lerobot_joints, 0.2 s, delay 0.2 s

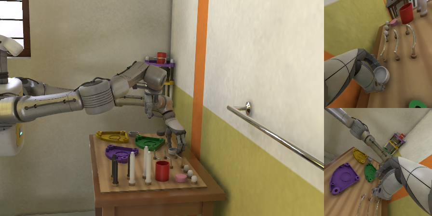R joints 94 51 -69 90 123 -56 -28, 676 -25 242, 2 17 -99, 12 98 17, 36, tips 14 25 134, 25 77 135, 7 76 135, -11 44 71. L joints 76 30 -60 57 91 -59 -24, 825 77 37, 0 0 -100, -50 87 0, 51, tips 13 -17 134, 26 -84 135, 7 -84 135, -11 -44 64. Torso joints 555. Base. Camera 364 -1765 663, 20 95 -22, 98 -20 3
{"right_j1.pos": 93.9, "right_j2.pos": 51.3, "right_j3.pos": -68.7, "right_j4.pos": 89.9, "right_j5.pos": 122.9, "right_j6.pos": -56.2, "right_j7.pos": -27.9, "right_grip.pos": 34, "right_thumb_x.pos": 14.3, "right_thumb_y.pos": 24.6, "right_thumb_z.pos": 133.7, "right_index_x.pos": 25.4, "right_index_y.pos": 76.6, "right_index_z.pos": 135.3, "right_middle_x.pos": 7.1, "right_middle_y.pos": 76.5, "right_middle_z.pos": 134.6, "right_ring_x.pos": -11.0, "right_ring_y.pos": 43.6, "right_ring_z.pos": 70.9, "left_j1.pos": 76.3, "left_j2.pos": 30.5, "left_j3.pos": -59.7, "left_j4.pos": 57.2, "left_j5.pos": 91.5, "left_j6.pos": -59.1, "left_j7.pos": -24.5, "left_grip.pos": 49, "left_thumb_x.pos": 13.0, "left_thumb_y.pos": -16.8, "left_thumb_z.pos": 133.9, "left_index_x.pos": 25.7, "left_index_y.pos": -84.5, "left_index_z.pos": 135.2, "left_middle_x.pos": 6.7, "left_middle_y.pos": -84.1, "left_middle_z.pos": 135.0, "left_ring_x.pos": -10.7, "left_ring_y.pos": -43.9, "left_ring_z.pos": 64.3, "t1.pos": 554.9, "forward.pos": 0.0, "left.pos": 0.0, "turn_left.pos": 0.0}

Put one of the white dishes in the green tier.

{"right_j1.pos": 93.9, "right_j2.pos": 51.3, "right_j3.pos": -68.8, "right_j4.pos": 90.1, "right_j5.pos": 122.8, "right_j6.pos": -56.1, "right_j7.pos": -27.9, "right_grip.pos": 34, "right_thumb_x.pos": 14.7, "right_thumb_y.pos": 24.7, "right_thumb_z.pos": 133.8, "right_index_x.pos": 25.8, "right_index_y.pos": 77.2, "right_index_z.pos": 135.3, "right_middle_x.pos": 7.2, "right_middle_y.pos": 76.5, "right_middle_z.pos": 134.6, "right_ring_x.pos": -11.0, "right_ring_y.pos": 43.6, "right_ring_z.pos": 71.0, "left_j1.pos": 75.5, "left_j2.pos": 39.6, "left_j3.pos": -58.9, "left_j4.pos": 69.5, "left_j5.pos": 92.4, "left_j6.pos": -61.2, "left_j7.pos": -19.7, "left_grip.pos": 36, "left_thumb_x.pos": 12.9, "left_thumb_y.pos": -18.9, "left_thumb_z.pos": 134.1, "left_index_x.pos": 25.6, "left_index_y.pos": -82.5, "left_index_z.pos": 135.2, "left_middle_x.pos": 6.7, "left_middle_y.pos": -83.2, "left_middle_z.pos": 135.3, "left_ring_x.pos": -10.7, "left_ring_y.pos": -44.6, "left_ring_z.pos": 64.6, "t1.pos": 555.6, "forward.pos": 0.0, "left.pos": 0.0, "turn_left.pos": 0.0}
